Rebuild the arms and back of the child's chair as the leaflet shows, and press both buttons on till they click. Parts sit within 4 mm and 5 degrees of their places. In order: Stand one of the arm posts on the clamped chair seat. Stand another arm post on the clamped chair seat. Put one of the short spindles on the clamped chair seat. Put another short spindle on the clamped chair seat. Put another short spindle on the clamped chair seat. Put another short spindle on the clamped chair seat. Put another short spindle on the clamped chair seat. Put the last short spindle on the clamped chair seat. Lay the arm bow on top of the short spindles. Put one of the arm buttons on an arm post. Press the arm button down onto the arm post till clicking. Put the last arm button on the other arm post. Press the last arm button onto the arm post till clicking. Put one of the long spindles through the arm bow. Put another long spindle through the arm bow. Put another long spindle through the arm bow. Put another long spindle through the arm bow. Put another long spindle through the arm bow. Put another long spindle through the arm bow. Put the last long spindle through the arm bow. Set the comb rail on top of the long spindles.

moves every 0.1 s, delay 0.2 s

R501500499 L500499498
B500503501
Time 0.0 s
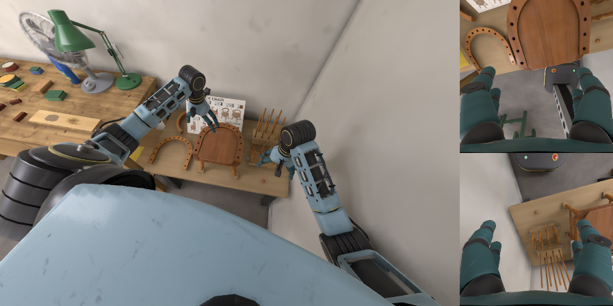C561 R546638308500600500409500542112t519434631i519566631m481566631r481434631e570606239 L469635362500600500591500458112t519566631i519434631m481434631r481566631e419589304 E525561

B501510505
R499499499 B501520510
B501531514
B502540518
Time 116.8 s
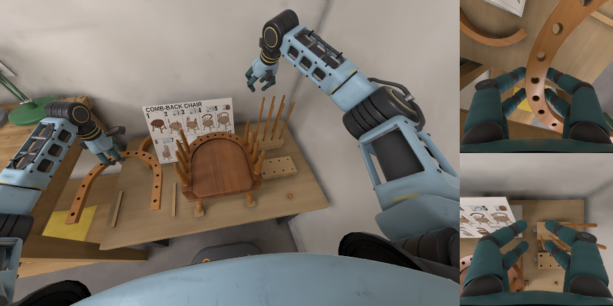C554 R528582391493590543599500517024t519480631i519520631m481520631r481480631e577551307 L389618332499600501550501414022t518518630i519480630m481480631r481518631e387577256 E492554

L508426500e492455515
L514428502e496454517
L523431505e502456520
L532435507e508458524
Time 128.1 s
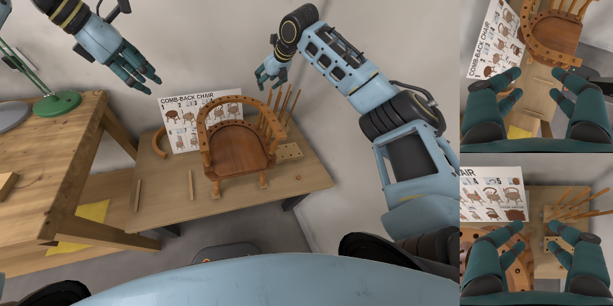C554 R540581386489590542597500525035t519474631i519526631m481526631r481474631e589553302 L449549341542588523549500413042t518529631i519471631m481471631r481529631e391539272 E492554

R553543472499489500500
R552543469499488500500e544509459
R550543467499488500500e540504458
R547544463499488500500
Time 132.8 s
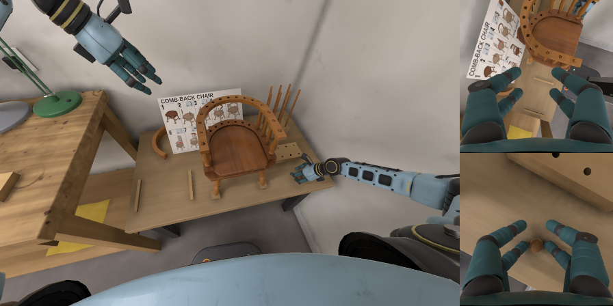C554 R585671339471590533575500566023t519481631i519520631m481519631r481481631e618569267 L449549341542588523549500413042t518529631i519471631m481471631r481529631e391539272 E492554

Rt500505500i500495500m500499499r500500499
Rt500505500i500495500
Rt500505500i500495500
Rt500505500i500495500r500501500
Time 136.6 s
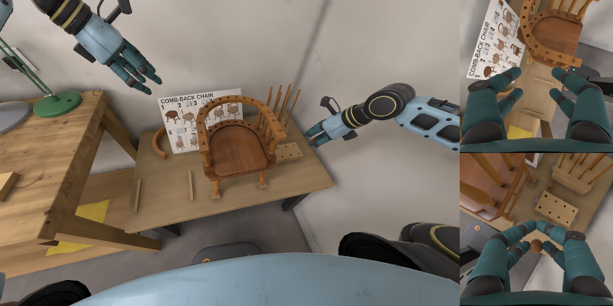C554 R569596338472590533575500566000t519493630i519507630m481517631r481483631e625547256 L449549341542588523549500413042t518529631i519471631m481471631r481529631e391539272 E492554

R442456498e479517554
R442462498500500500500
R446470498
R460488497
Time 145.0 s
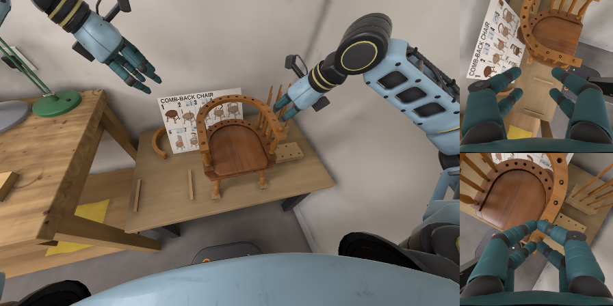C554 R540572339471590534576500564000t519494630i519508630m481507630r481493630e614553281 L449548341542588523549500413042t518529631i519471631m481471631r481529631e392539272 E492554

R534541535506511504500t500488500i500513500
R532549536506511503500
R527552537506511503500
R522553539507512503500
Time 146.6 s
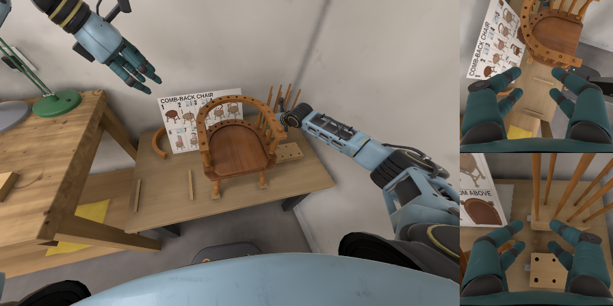C554 R552636390484575564597500524036t519474631i519526631m481526631r481474631e596580289 L449548341542588523549500413042t518529631i519471631m481471631r481529631e391539272 E492554

R497555503502501500500
R498544500
R499528499501501500500
R499515498
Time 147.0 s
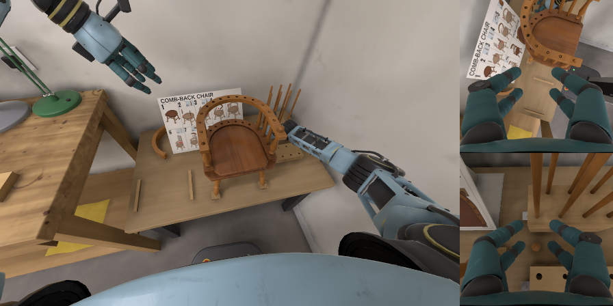C554 R550656393485574566598500522036t519474631i519526631m481526631r481474631e586587291 L449548341542588523549500413042t518529631i519471631m481471631r481529631e392539272 E492554

hold
hold
hold
R500501499
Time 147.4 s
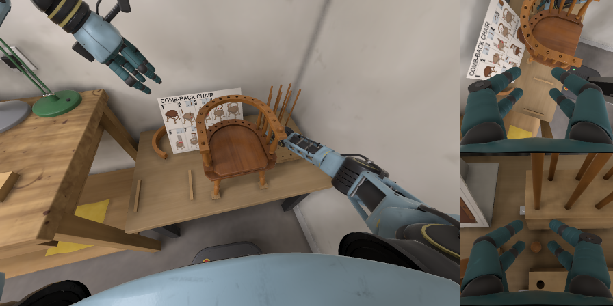C554 R550661393486573566598500521036t519474631i519526631m481526631r481474631e583588291 L449548341542588523549500413042t518529631i519471631m481471631r481529631e392539272 E492554

R500508499
R500516498
R499522498500499500500
R500522498
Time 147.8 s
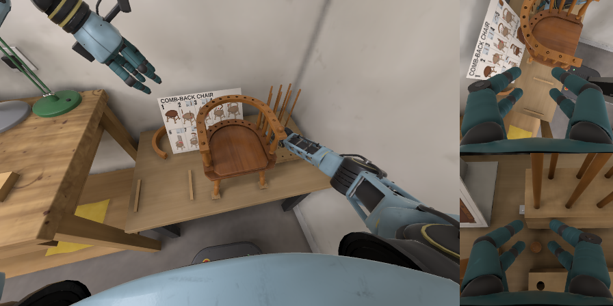C554 R550664393486573566598500521036t519474631i519526631m481526631r481474631e581589291 L449548341542588523549500413042t518529631i519471631m481471631r481529631e392539272 E492554

R499515499
R500507499
hold
Rt500505500i500495500m500495500r500506500
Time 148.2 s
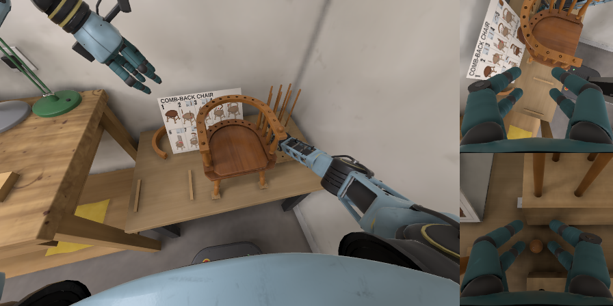C554 R550670393485573566598500522036t519474631i519526631m481526631r481474631e576591292 L449548341542588523549500413042t518529631i519471631m481471631r481529631e392539272 E492554

hold
R500499498t500505500i500495500m500495500
Rt500505500i500495500m500495500r500506500
Rt500505500i500495500m500495500r500506500
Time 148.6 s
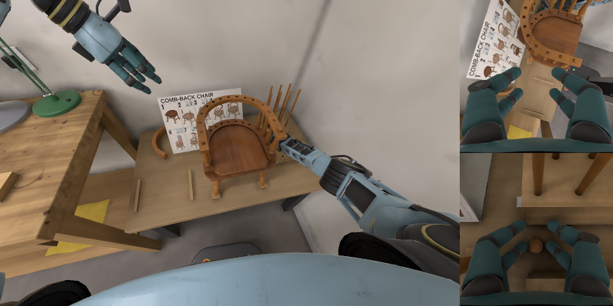C554 R550670393485573566598500522027t519479631i519522631m481522631r481479631e576591292 L449548341542588523549500413042t518529631i519471631m481471631r481529631e392539272 E492554

Rt500505500i500495500m500495500r500506500
Rt500505500i500495500m500495500r500506500
Rt500505500i500495500m500500499r500501500
Rt500505500i500495500m500500499r500500499
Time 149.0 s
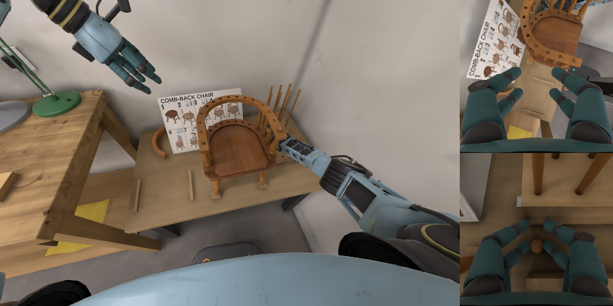C554 R550670393485573566598500522016t519485631i519517631m481518632r481483632e576591292 L449548341542588523549500413042t518529631i519471631m481471631r481529631e392539272 E492554

Rt500505500i500495500
Rt500505500i500495500
Rt500505500i500495500
Rt500505500i500495500
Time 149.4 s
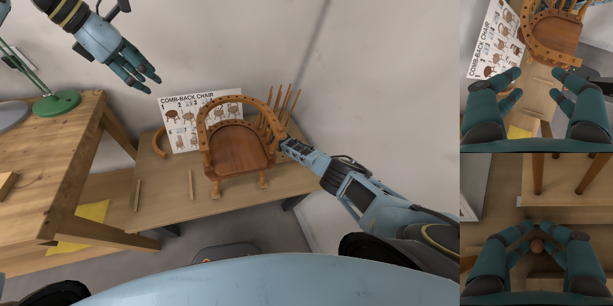C554 R550670393485573566598500522004t519491631i519511631m481519631r481483631e576591292 L449548341542588523549500413042t518529631i519471631m481471631r481529631e392539272 E492554

Ri500495500
Rt500502499i500497499m500497499r500504499
Rt500504497i500493496m500492498r500509497
R500497499t500503498i500496497m500495499r500506498
R500491499
R500483499t500502499
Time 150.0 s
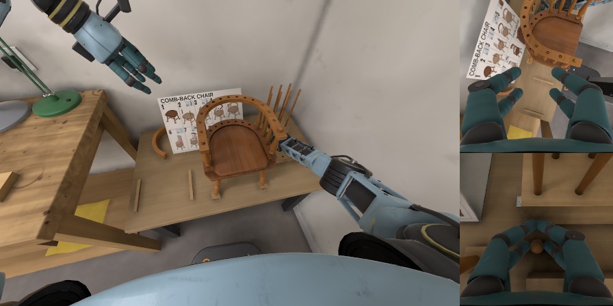C554 R550670393485573566598500522000t519495631i519507631m481518631r481484631e576591292 L449548341542588523549500413042t518529631i519471631m481471631r481529631e392539272 E492554

R500479498e517493499
R500478498
R500485498
hold
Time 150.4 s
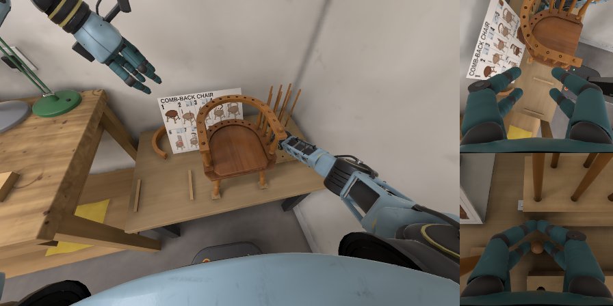C554 R550665393485573566598500522000t519495631i519508630m481519631r481484631e581589292 L449548341542588523549500413042t518529631i519471631m481471631r481529631e392539272 E492554

hold
R500498499
hold
hold
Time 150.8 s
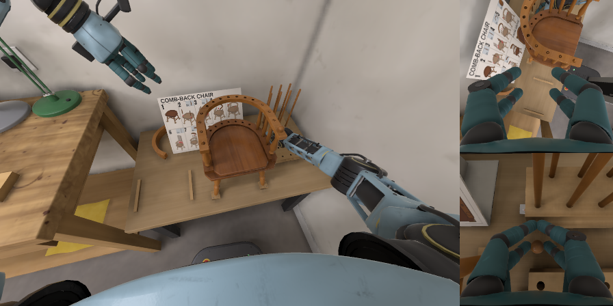C554 R550662393485573566598500522000t519495631i519508630m481519631r481484631e583588291 L449548341542588523549500413042t518529631i519471631m481471631r481529631e392539272 E492554

hold
R500489498
R500477498
R500459499
R500446499
R500435499e526477500
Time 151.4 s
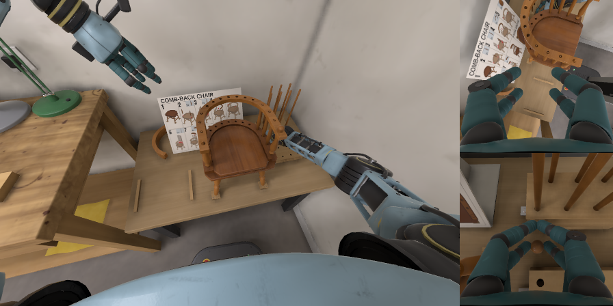C554 R550656393485573566598500522000t519495630i519507630m481519631r481484631e586587291 L449548341542588523549500413042t518529631i519471631m481471631r481529631e392539272 E492554

R500430499e524474501
R500427499e521473502
R500427499e517474502
R500427499i500497499e513475504
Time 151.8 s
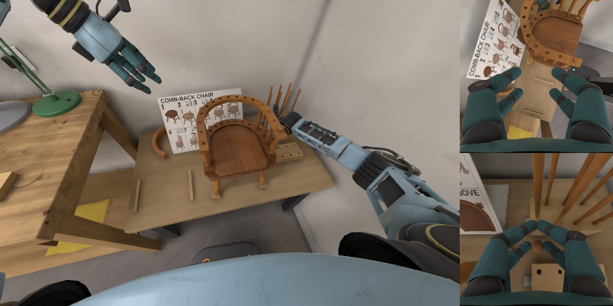C554 R550635393485573567598500522000t519495630i519507630m481519631r481484631e595579290 L449548341542588523549500413042t518529631i519471631m481471631r481529631e392539272 E492554

R499426499e510475505
R499426499
R497426497
R495427494500499500500
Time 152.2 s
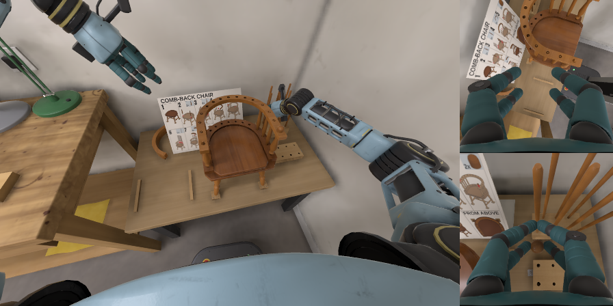C554 R550611393485573567598500522000t519495630i519508631m481519631r481484631e600571291 L449548341542588523549500413042t518529631i519471631m481471631r481529631e391539272 E492554

R490428490500498500500
R484431484500496500500
R477436477500495500500e499479507
R469444469500494500500
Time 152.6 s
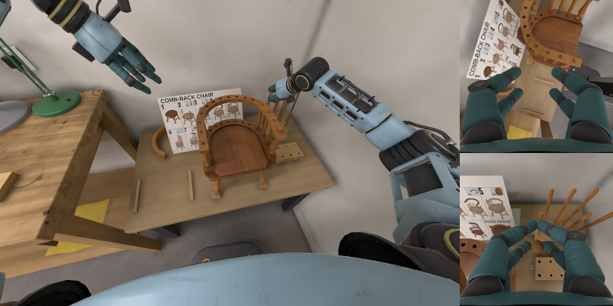C554 R547588390484573567597500523000t519495630i519508631m481519631r481484631e600564293 L449548341542588523549500413042t518529631i519471631m481471631r481529631e391539272 E492554

R463453463500493500500
R456464457500491500500
R452474453499490500500
R450484450499490500500
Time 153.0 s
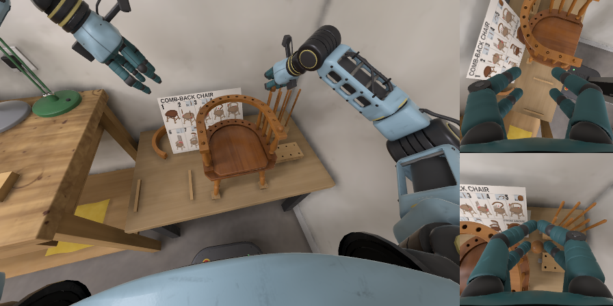C554 R536572379479573566595500530000t519495630i519508631m481519631r481484631e600559294 L449548341542588523549500413042t518529631i519471631m481471631r481529631e392539272 E492554

R449491449499489500500e490497508
R448497449500489500500
R448500449500489500500
R447501448499489500500
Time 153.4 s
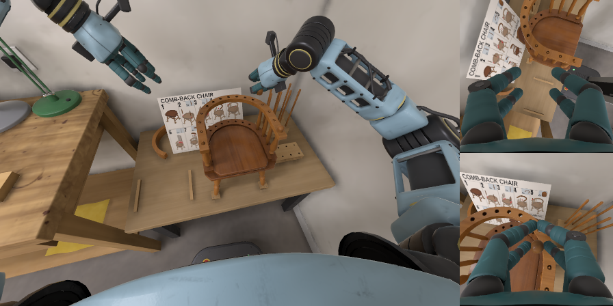C554 R520568363472573563591499541000t519495630i519508631m481519631r481484631e598558297 L449548341542588523549500413042t518529631i519471631m481471631r481529631e392539272 E492554

R448501448499489501500
R448501448499489501500
R448502449500489501500
R448502449500489500500e465499516
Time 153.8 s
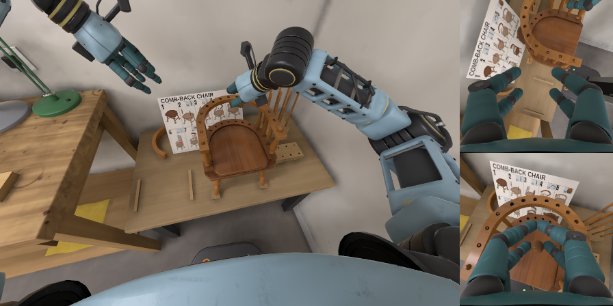C554 R503568347465573559586500551000t519495630i519508631m481519631r481484631e590559301 L449548341542588523549500413042t518529631i519471631m481471631r481529631e392539272 E492554

R449502449500489500500
R453507452499490500500
R459513457499491500500
R471518470
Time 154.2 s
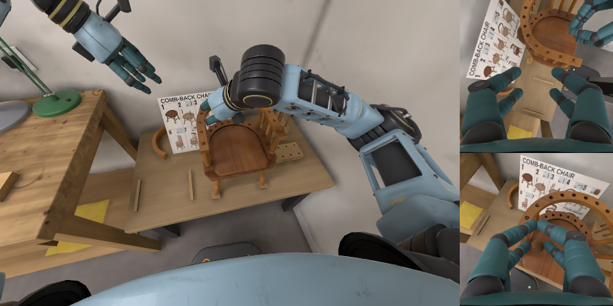C554 R486570331458573554579499561000t519495630i519508631m481519631r481484631e578560306 L449548341542588523549500413042t518529631i519471631m481471631r481529631e392539272 E492554

R484521482500496500500
R494516492
R499509497500499501500
hold
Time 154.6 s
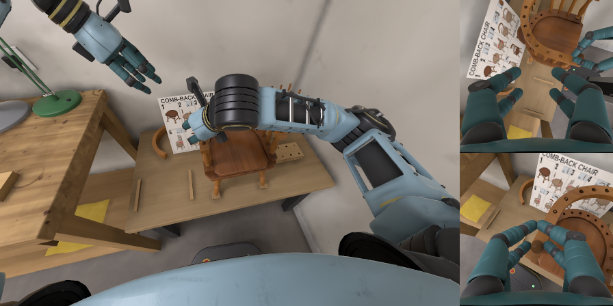C554 R478576323456573552576499565000t519495630i519508631m481519631r481484631e573563307 L449548341542588523549500413042t518529631i519471631m481471631r481529631e392539272 E492554

hold
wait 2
R502502499
R503504500
R503506500
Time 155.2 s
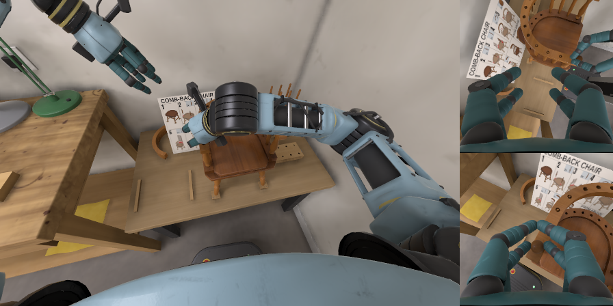C554 R478577323455573552576500566000t519495630i519508631m481519631r481484631e573563307 L449548341542588523549500413042t518529631i519471631m481471631r481529631e392539272 E492554

R502507500
R501507499
R501507499
R501506499
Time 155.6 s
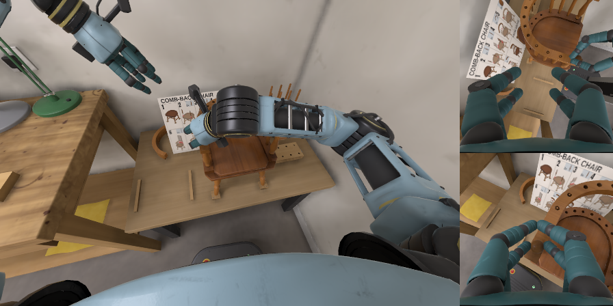C554 R478579323455573552576500566000t519495630i519508631m481519631r481484631e574565306 L449548341542588523549500413042t518529631i519471631m481471631r481529631e392539272 E492554

R501506499
hold
hold
hold
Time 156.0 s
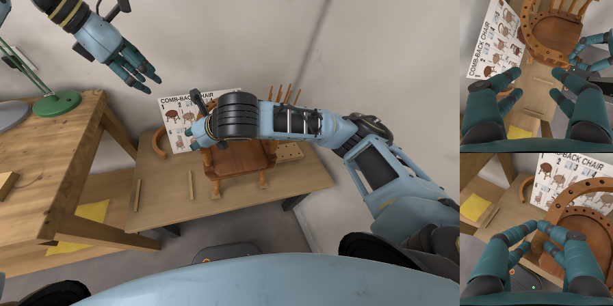C554 R478581323455573552576500566000t519495630i519508631m481519631r481484631e575566306 L449548341542588523549500413042t518529631i519471631m481471631r481529631e392539272 E492554

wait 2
Rt500497500i500501499m500498499r500502499
Rt500488501i500510501m500501500r500497500
Rt500484501i500514501m500504500r500493500
Rt500486500i500514501m500504500r500493500
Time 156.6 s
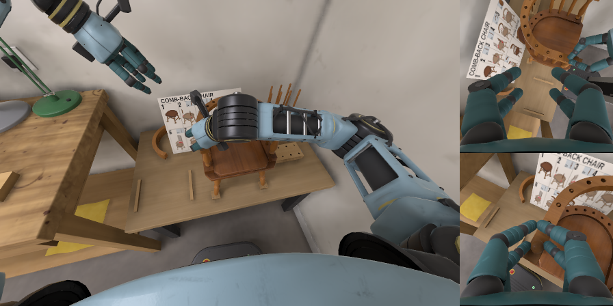C554 R478581323455573552576500566002t519491631i519509630m481519631r481483631e575566306 L449548341542588523549500413042t518529631i519471631m481471631r481529631e392539272 E492554

Rt500492500
Rr500498500
hold
hold
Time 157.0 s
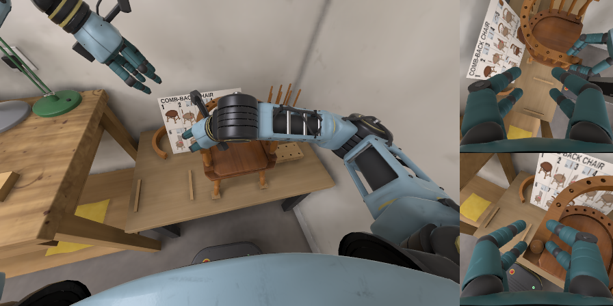C554 R478581323455573552576500566030t519477631i519523631m481523631r481477631e575566306 L449548341542588523549500413042t518529631i519471631m481471631r481529631e392539272 E492554

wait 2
R501497499
R501495498e500495501
R501493498e500493502
R501493498t500502500i500498500m500499500r500501500
R501492499t500505500i500494500m500495500r500505500
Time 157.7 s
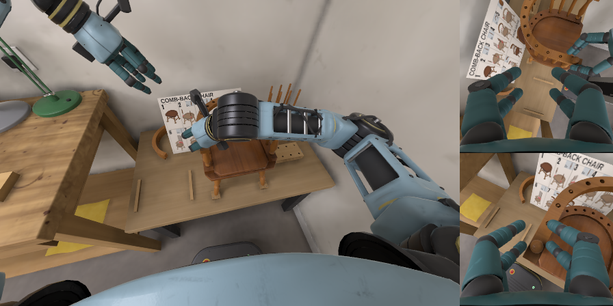C554 R479580323455573552576500566030t519477631i519523631m481523631r481477631e575565306 L449548341542588523549500413042t518529631i519471631m481471631r481529631e392539272 E492554

R501492500t500505500
R501492499t500505500i500494500m500495500
R501492499t500505500i500494500m500495500r500505500
R501492499t500505500i500494500m500495500
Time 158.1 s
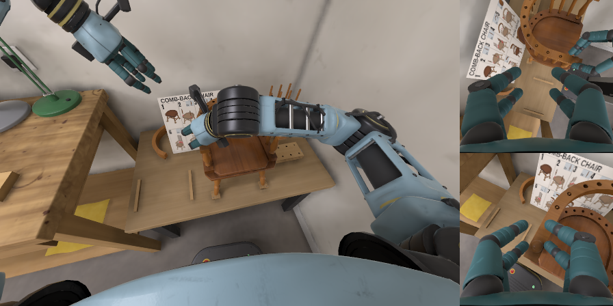C554 R479578323455573552576500566020t519482631i519518631m481519631r481481631e574563307 L449548341542588523549500413042t518529631i519471631m481471631r481529631e392539272 E492554

Rt500505500i500494500m500495500r500504500
R501498499t500505500i500494500m500495500r500504500
R501502499t500505500i500494500m500495500r500504500
R501505499t500506500i500494500m500495500r500504500
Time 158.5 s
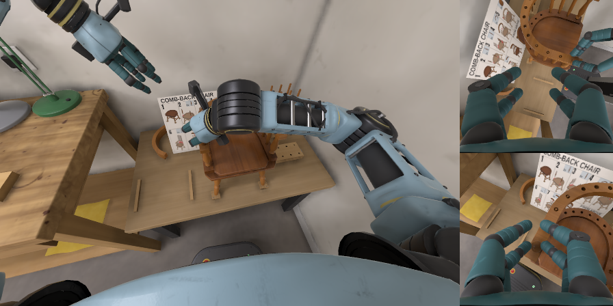C554 R479576323455573552576500566009t519487631i519512631m481514631r481485631e574562307 L449548341542588523549500413042t518529631i519471631m481471631r481529631e392539272 E492554

R501506499t500506500i500494500m500495500r500504500
R501507499m500495500r500504500
R501507499m500495500r500504500
R501507499i500497499r500504500
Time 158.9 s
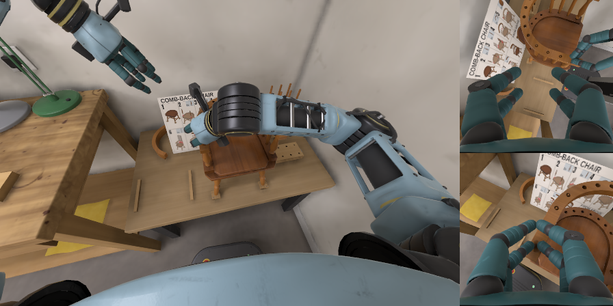C554 R479578323455573552576500566000t519494632i519507632m481508631r481490631e574563307 L449548341542588523549500413042t518529631i519471631m481471631r481529631e392539272 E492554

R501508499t500505498i500493497m500495498r500504498
R500509499i500492496r500505497
R500506500
R500503500t500505498
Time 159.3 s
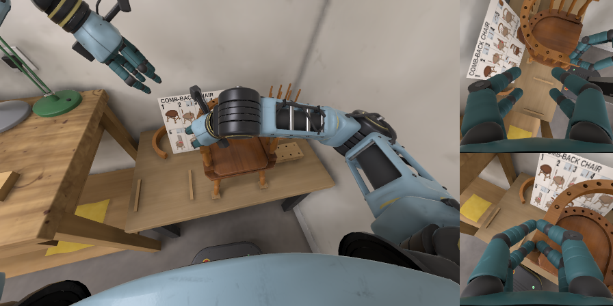C554 R479579323455572552576500566000t519494632i519507632m481508632r481489631e575564307 L449548341542588523549500413042t518529631i519471631m481471631r481529631e392539272 E492554

R501500500
R500498500
R500496499t500504498i500493497
R500494499m500495498
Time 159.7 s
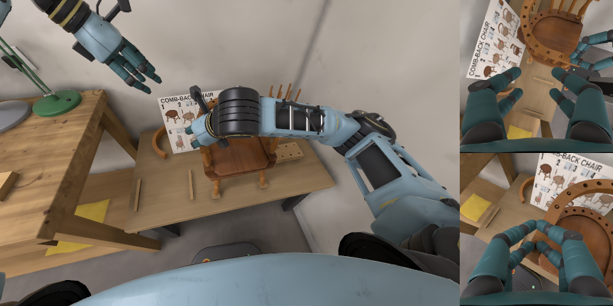C554 R479578323455573552576500566000t519494632i519506632m481507631r481489631e575564306 L449548341542588523549500413042t518529631i519471631m481471631r481529631e392539272 E492554

R501492499i500494497
R501491499t500503498r500504499
R501491499
R501493499
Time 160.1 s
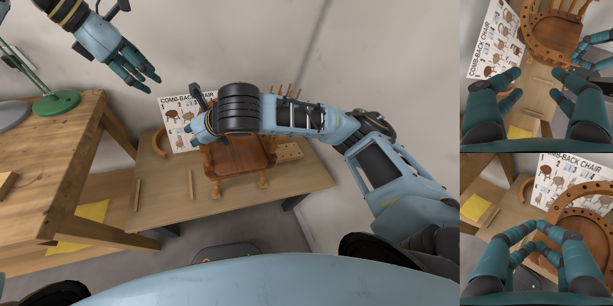C554 R479576323455573552576500566000t519494631i519506632m481505630r481492630e574563307 L449548341542588523549500413042t518529631i519471631m481471631r481529631e392539272 E492554

hold
Ri500495497
Rt500503498
hold
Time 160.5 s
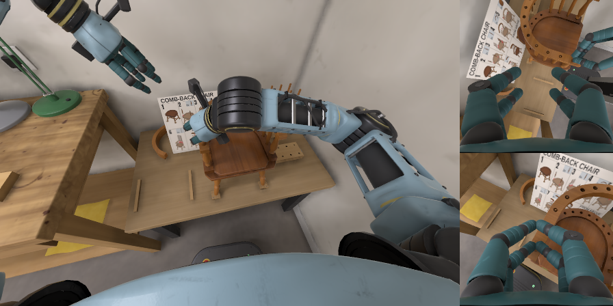C554 R479575323455573552576500566000t519494631i519506631m481505630r481492630e574562307 L449548341542588523549500413042t518529631i519471631m481471631r481529631e392539272 E492554

hold
Rt500502499i500495498 L500504506
L499510514
L497518526
Ri500496498 L495525536
L494530544
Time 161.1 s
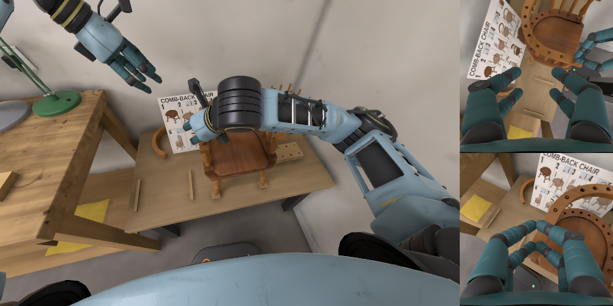C554 R479575323455573552576500566000t519493631i519506631m481505630r481492630e574562307 L449550344542588523549500413042t518529631i519471631m481471631r481529631e393540274 E492554

L494532548
L494533547
L494530543
L495524534
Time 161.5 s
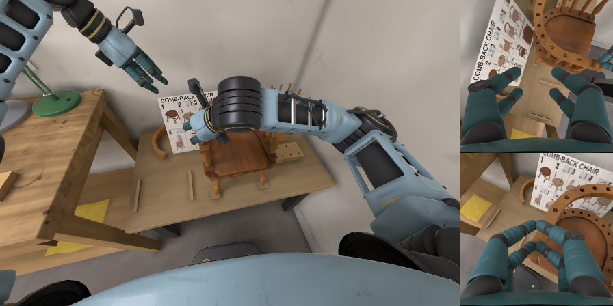C554 R479575323455573552576500565000t519494631i519506631m481505630r481492630e574562307 L447560358542588522549499413042t518529631i519471631m481471631r481529631e401542281 E492554

Rt500502499 L497517525
L499510514
hold
hold
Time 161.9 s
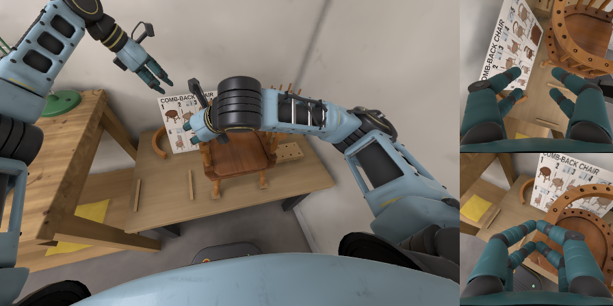C554 R479575323455573552576500565000t519493631i519506631m481505630r481492630e574562307 L445567369542588522549499413042t518529631i519471631m481471631r481529631e409543285 E492554

hold
hold
R500498499t500502499 L500498499
R500494499e501492500 L500494499e501491500
R500488499e501486500 L501487499e501485500
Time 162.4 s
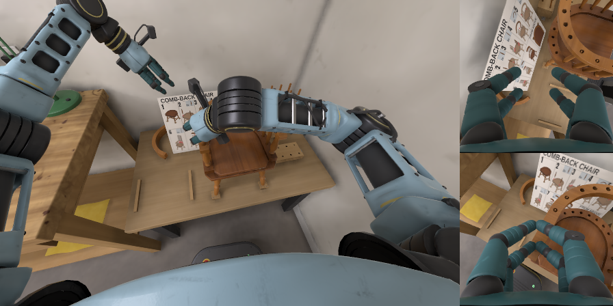C554 R479575323455573552576500566000t519493631i519506631m481505630r481492630e574562307 L445568370542588523549500413042t518529631i519471631m481471631r481529631e409543285 E492554

R501481499e501479500 L501480499e501478501
R501474498e500475500 L501473498e503474501
R501468498i500497498e499472501 L500467498e504471502
R501468499e499472501 L501468498e504471502
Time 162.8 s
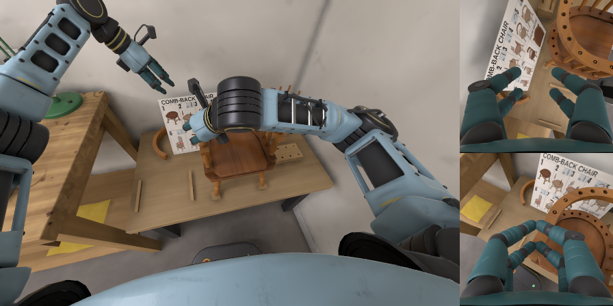C554 R479575323455573552576500566000t519493630i519506631m481505630r481492630e574561307 L445568371542588523549500413042t518529631i519471631m481471631r481529631e409541285 E492554

R500471499e499475500 L501471499e504474502
R500473499e500475500 L501474499e503474501
R500475499e500475500 L501475499e502475501
R501474499e500474500 L500474498e502474501
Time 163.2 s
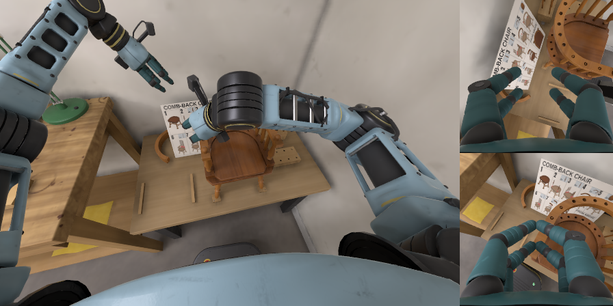C554 R479573323455573552576500566000t519493630i519507630m481505630r481492630e573560307 L445566371542588523549500413042t518529631i519471631m481471631r481529631e409540285 E492554

R501476499e501476500 L500475498e502476501
R501476499e500477500 L501476498e502477501
R501476499e500478500 L501476499e502477501
R501476499e500477499 L501476499e502476501
